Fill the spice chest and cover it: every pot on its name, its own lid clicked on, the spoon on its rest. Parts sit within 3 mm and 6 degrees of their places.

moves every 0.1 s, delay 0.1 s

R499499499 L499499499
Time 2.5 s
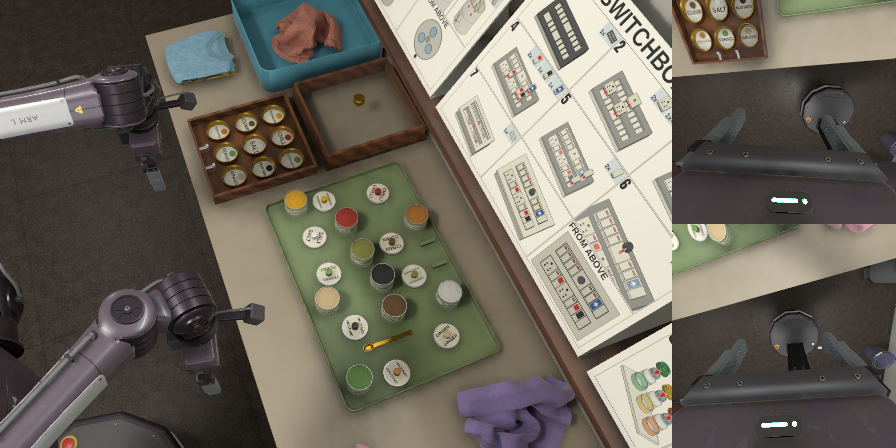C561 R454756332500600500519500402110e400688262 L419761428500600500520500402110e351695394

R499498499 L499497499
R499494498e501495502 L499493498e502494501
R499487498e502488502 L499487498e501488502
R499481498e502482502 L499481499e502482502
R499477499e501480502 L499477499e503479500
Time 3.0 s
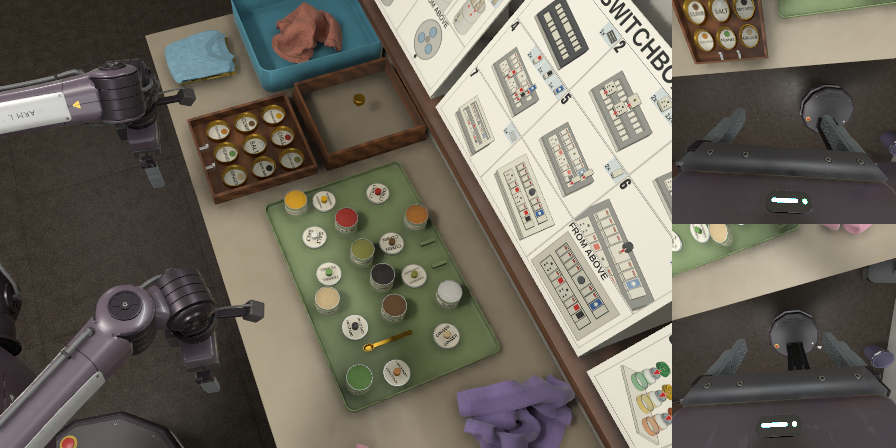C561 R454752332500600500519500402110e400685262 L419757428500600500519500402110e351692394

R499473499e500480503 L499473498e504477497
R499474498e500481503 L499474498e504478497
R499478498e501481502 L499477499e504480499
R499481499e502481502 L499481499e502481502
R499479499e502481502 L499479499e502480501
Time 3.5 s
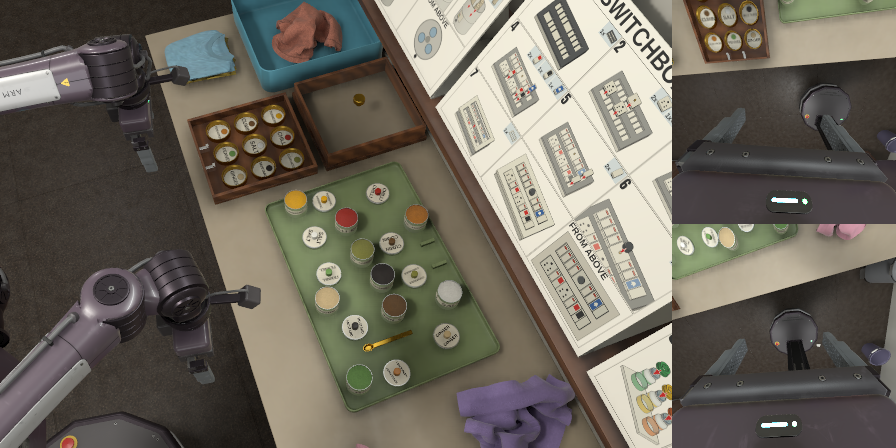C561 R454739332500600500519500402110e399674262 L419744428500600500520500402110e352680393

R499480499e502481502 L499479499e502480501
R499480498e502481502 L499479498e502480501
R499479498e502481502 L499479498e502480501
R499479498e502481502 L499479498e503480501
R499479498e501481502 L499478499e503480500
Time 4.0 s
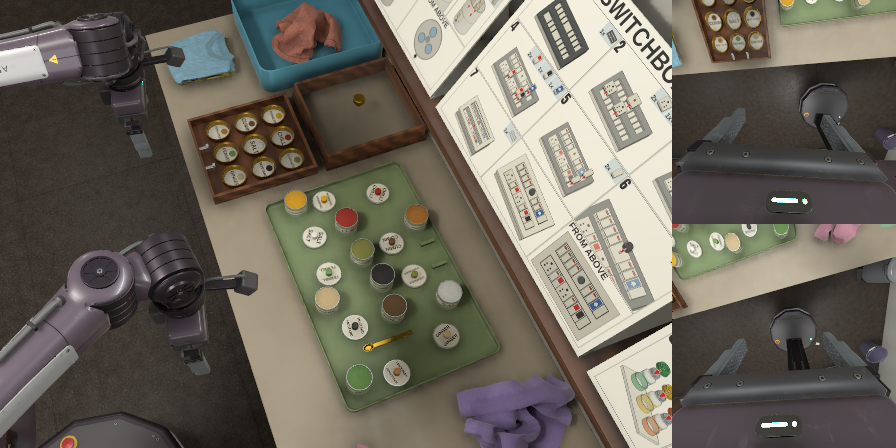C561 R454729332500600500519500402110e399662262 L419734428500600500519500402110e352669393

R499480499e501481502 L499479499e503480501
R499479499e502481503 L499479498e502480501
R499479498e502481502 L499480498e502480501
R498480498e502481502 L499480499e502480501
R499483498e503481502 L498482499e501481503
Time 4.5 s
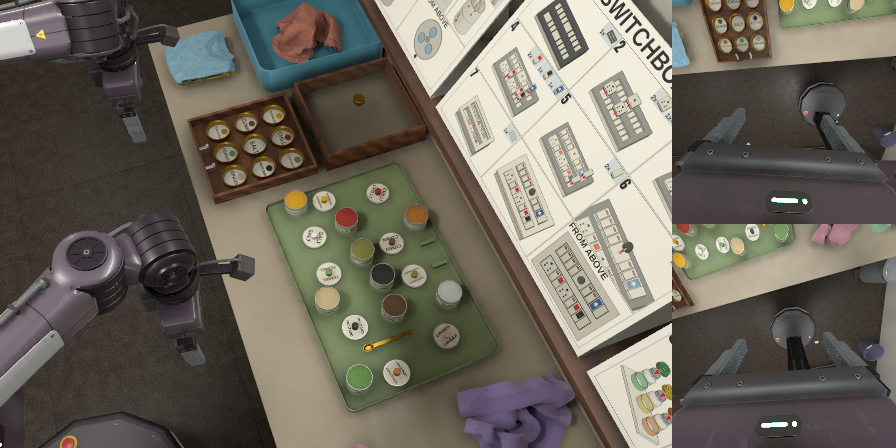C561 R454717332500600500519500402110e399651262 L419722428500600500519500402110e352657393

R499488499e504484502 L499487498e500485504
R499493499e503492502 L499493498e502492503
hold
hold
hold
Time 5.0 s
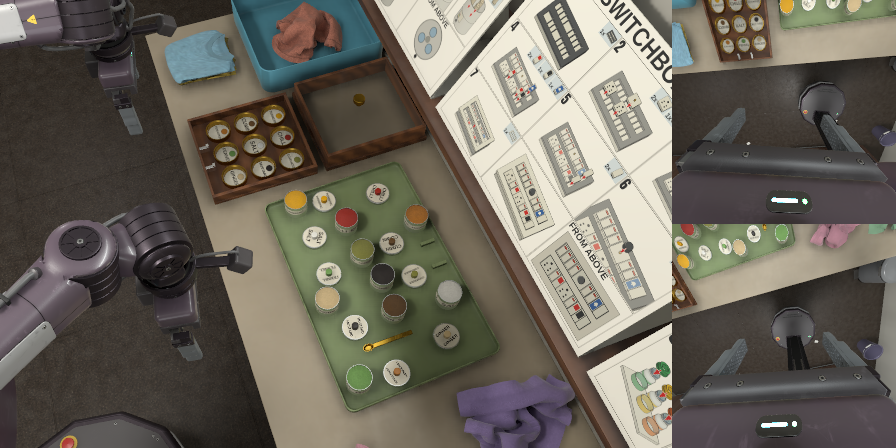C561 R454712332500600500519500402110e400644262 L419717428500600500519500402110e351651394

hold
B501501499
B507507491
B517516479
B527525467
B535532458
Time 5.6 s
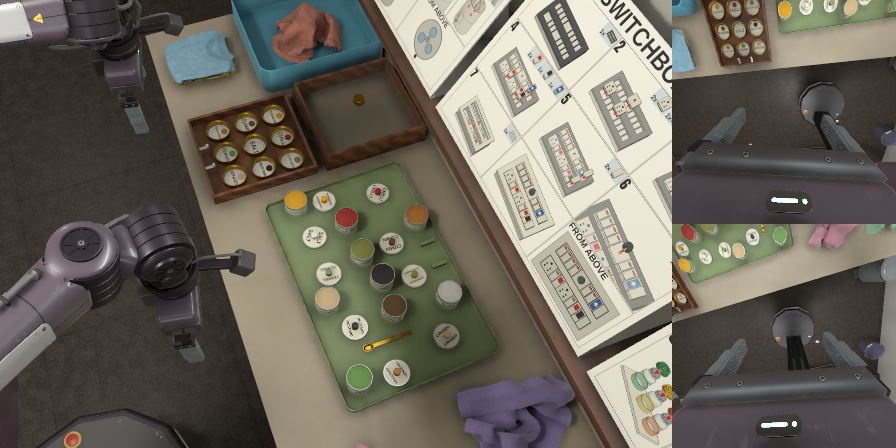C561 R457712331501600500516500401110e402644265 L424716429500600500516500401110e357651398

B541538451
B544540448
B543539448
B540536451
B534532458
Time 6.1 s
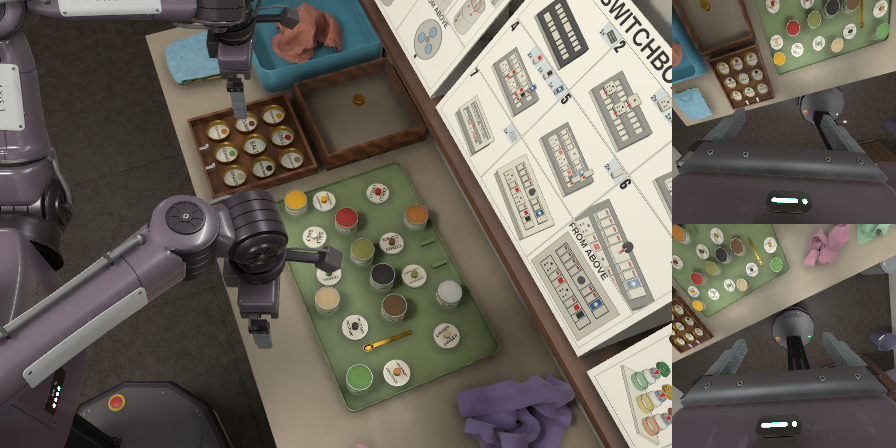C561 R483713336500600499498499400110e414644279 L469718438499600499498499400110e395651418

B526525468
B517515479
hold
hold
hold
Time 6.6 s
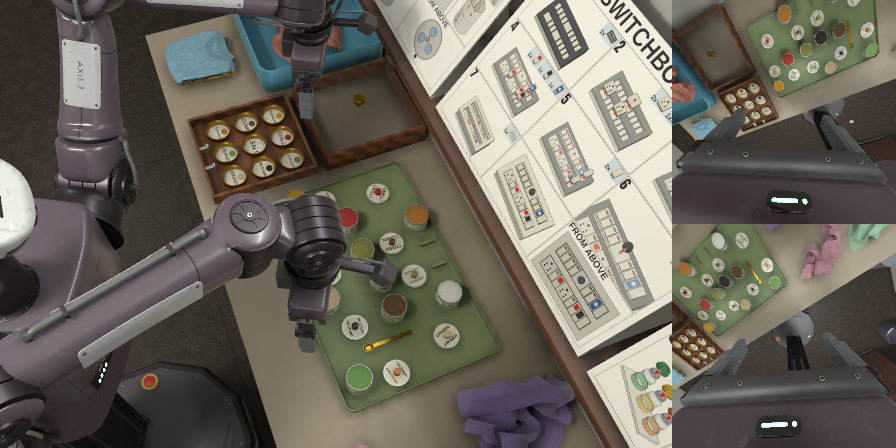C561 R497713335500600499488499401110e422644284 L494718438499600500488500401110e417651426

hold
hold
hold
hold
hold
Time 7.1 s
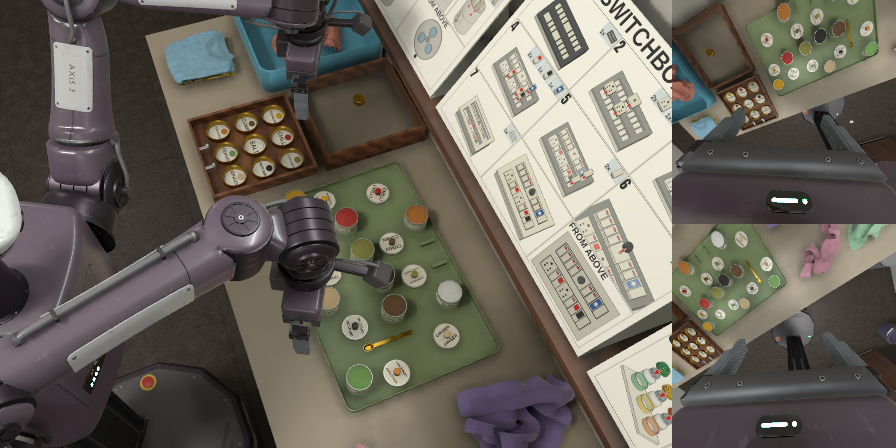C561 R495712334500600500488500401110e422644285 L492717437500600500488500401110e418651426

hold
hold
L498499499
L499501502
L497502506500499500500
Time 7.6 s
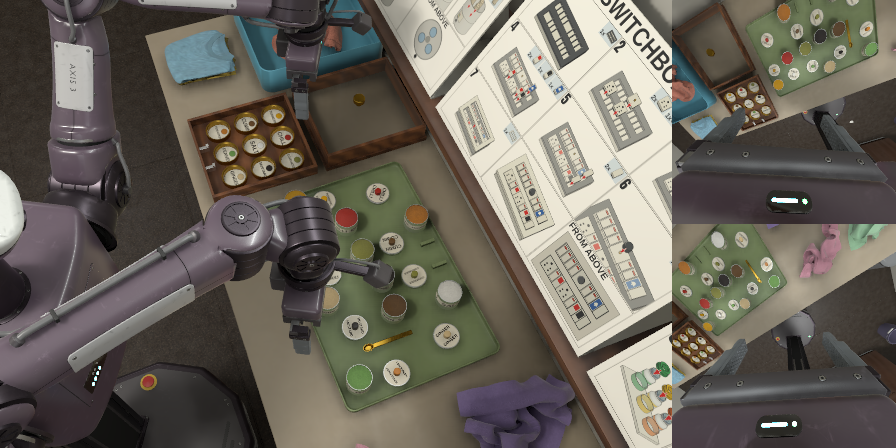C561 R495712334500600500488500401110e422644285 L492717437500600500488500401110e417651426

L494502512500497499500
L489502517500496498500
L485504523500496497500
L482508527500495497500
L480513530500494498500
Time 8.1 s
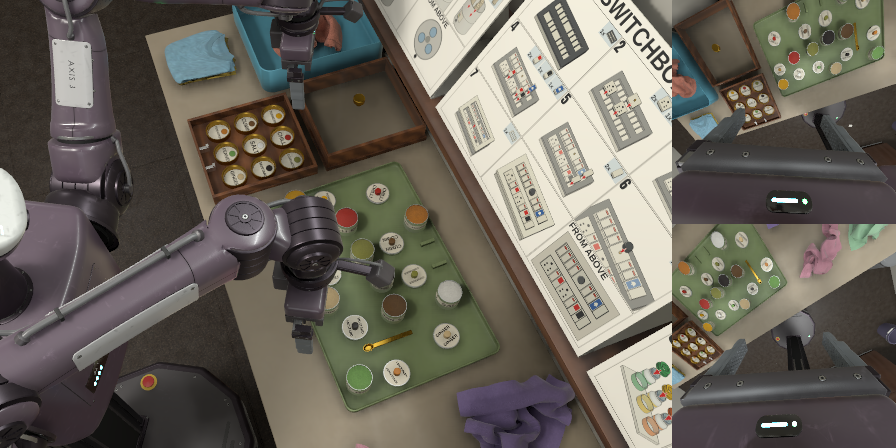C561 R496712334500600500488500401110e422644285 L489719445502600499493500400110e413654430

L478519532500494498500
L476524532499495498500
R499500499 L475530529498495499500e482524521
L475536525498495500500e484528523
L477542520498497500500e485531522
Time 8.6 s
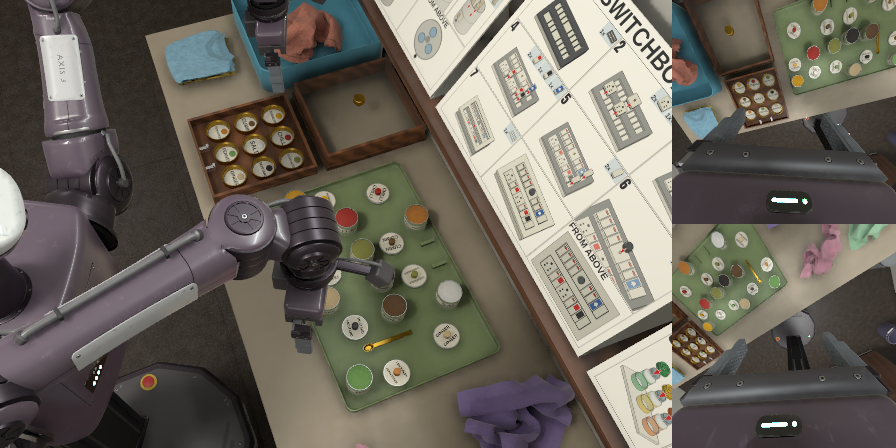C561 R496712335500600500488500401110e422644285 L477731463506600497504497400110e401663440

L480546514497498500500e488533521
L484549506497500501500e492536520
L488551500497502502500e496537519
L493552493498504502500e500538517
L498550487498506502500e504537515
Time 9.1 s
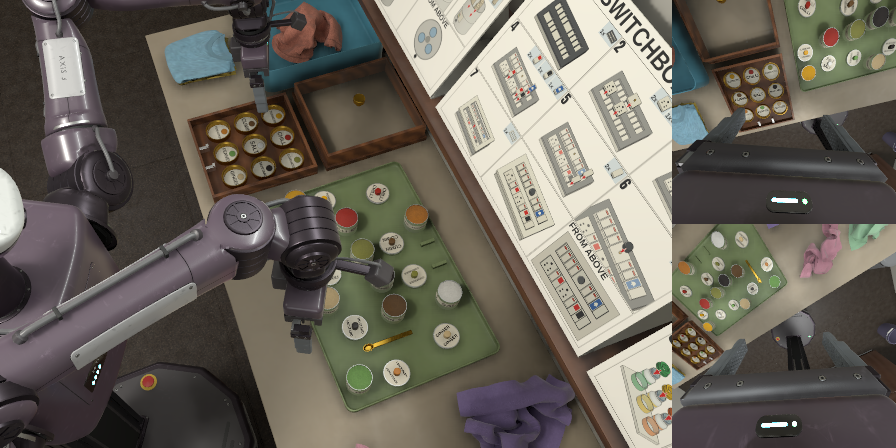C561 R496712335500600500488500401110e422644285 L467758470505599491506491401110e394682451

L502546482499508502500e508536513
L506542479500509501500e512534511
L510538476500510501500e515531509
L512532476501511500500e517528507
L513527476502511500500e519524505
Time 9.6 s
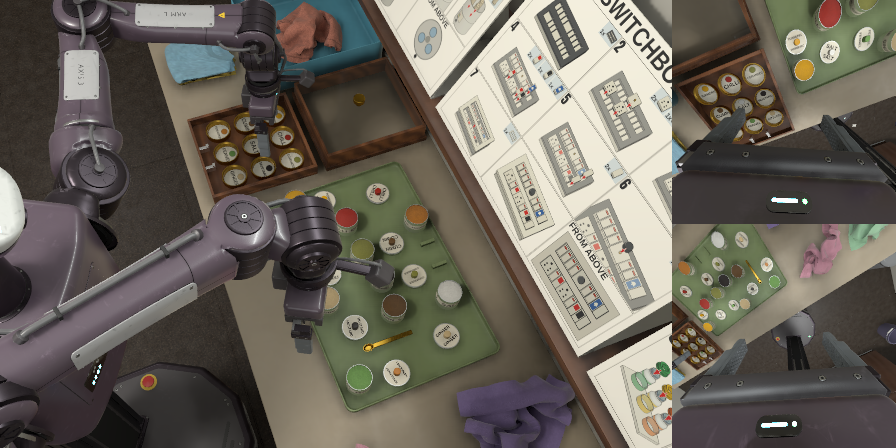C561 R496712335500600500488500401110e422644285 L470783460500599489490489401110e398701458

L514521477503511500500e520520504
L512518480504511500500e519517503
L513513482504510499500e518511502
L512509484503509499500e518508501
L510506487503508499500e515507501
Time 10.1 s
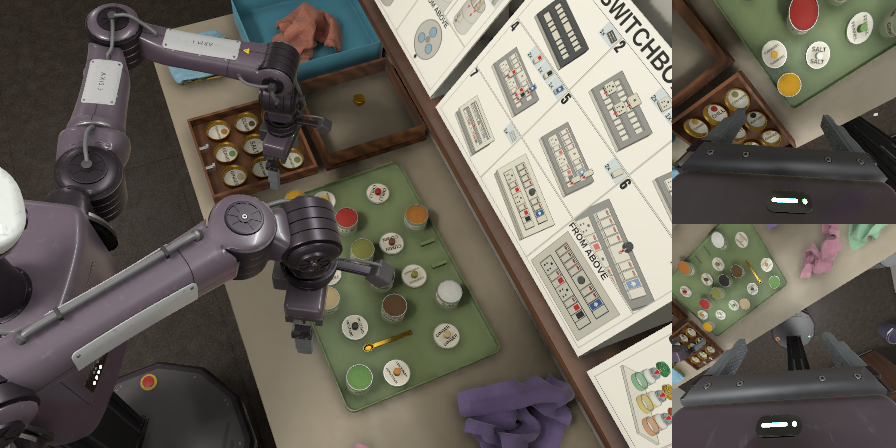C561 R496712335500600500488500401110e422644285 L478796449499600495470495405110e408711459

L508504490503507499500
L505503493503505499500
L503501495502503499500
L501500497
hold
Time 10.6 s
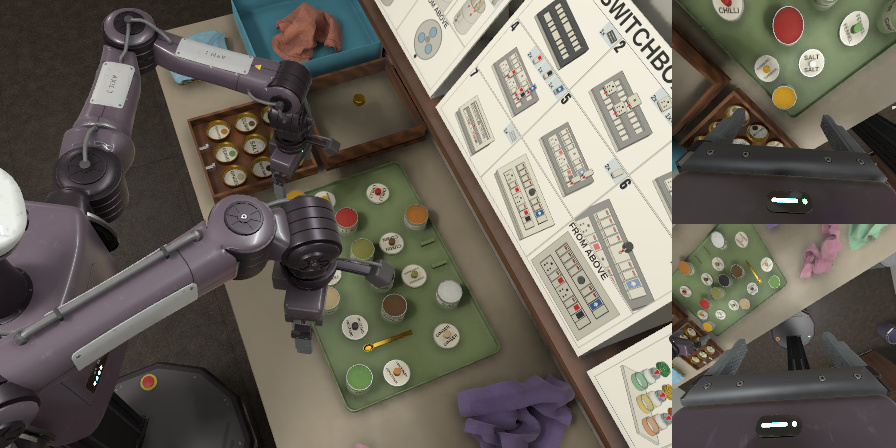C561 R496712335500600499488499401110e422644285 L483798444500600500459500409110e413713459

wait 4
L498498498
hold
hold
hold
L498507500500500500460
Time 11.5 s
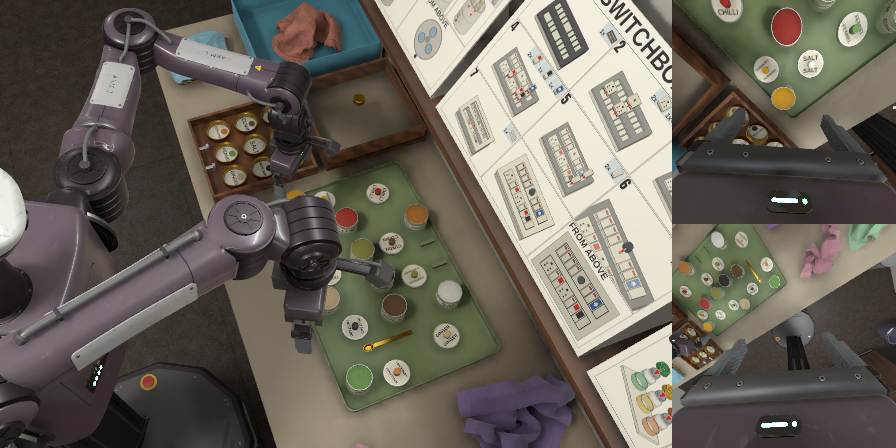C561 R496712335500600500488500401110e422644285 L483798444500600500459500409110e413713459

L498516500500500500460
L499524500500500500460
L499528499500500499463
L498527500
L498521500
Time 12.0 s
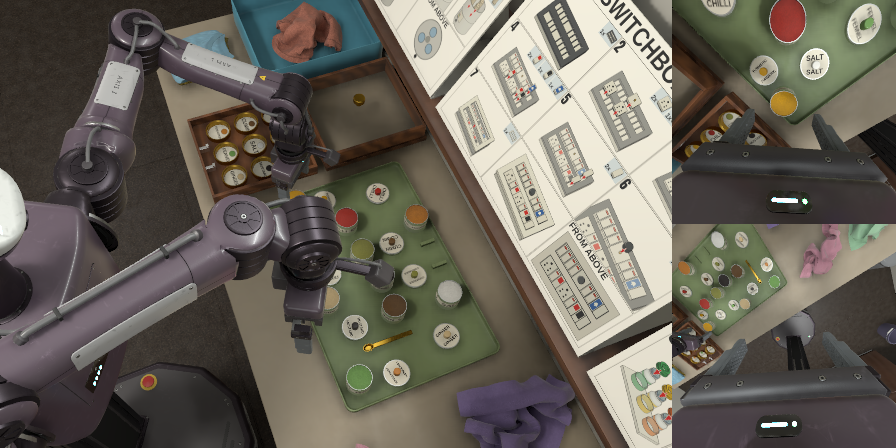C561 R496712335500600500488500401110e422644285 L483808444500600500459500409076e415713459

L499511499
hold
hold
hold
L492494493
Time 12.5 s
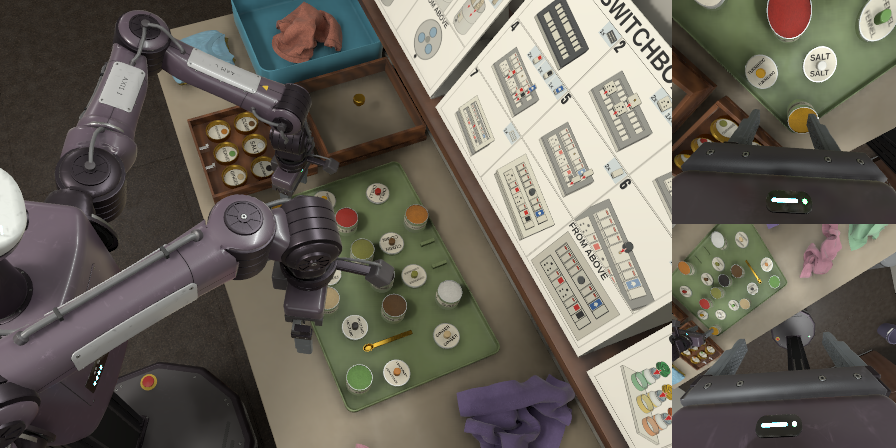C561 R496712335500600500488500401110e422644285 L482815444500600500459500409068e417714459

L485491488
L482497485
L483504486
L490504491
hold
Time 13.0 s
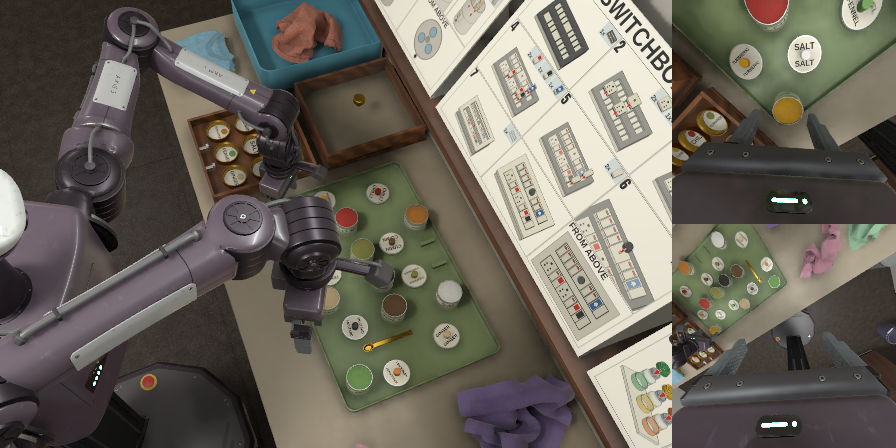C561 R496712334500600500488500401110e422644285 L476814439501600500459500409068e412713459

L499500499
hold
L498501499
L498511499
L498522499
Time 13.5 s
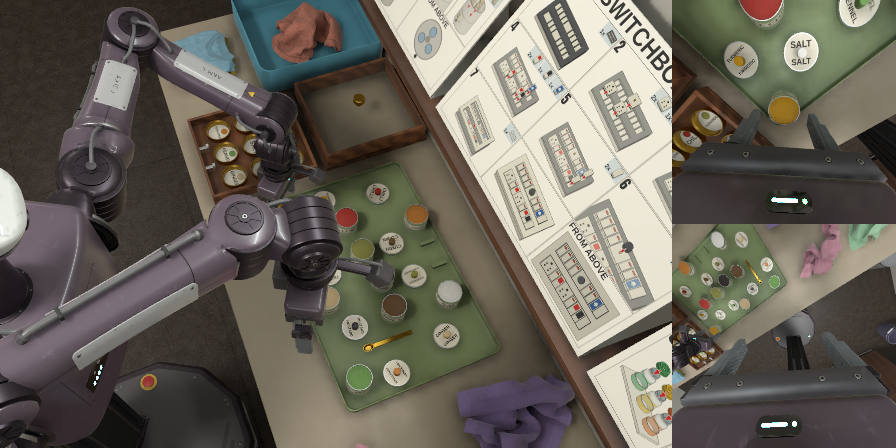C561 R496712335500600499488499401110e422644285 L476814438500600500459500409068e412713459

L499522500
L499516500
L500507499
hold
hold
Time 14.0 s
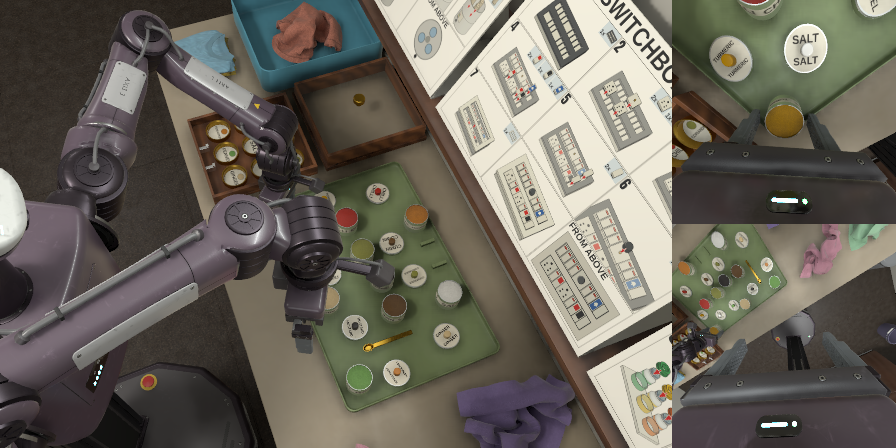C561 R496712335500600499488499401110e422644285 L475824438500600500459500409068e416714459

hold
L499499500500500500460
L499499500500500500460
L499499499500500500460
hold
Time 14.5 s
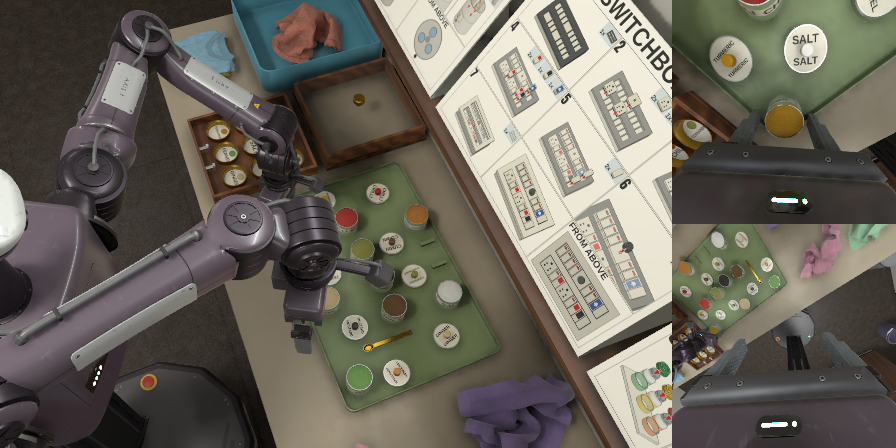C561 R496712335500600500488500401110e422644285 L475824438500600500459500409068e416714459

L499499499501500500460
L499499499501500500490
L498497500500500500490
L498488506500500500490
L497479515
